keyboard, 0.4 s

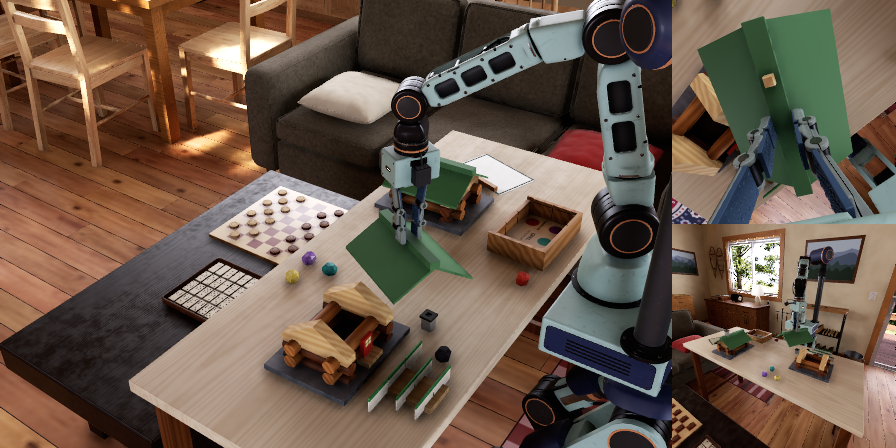R 121 871 1299, 0 100 0, 91 0 42, 21. Base. Camera 1093, -1 55 84, 100 3 0

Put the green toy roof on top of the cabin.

> a17 s44 e17 x10
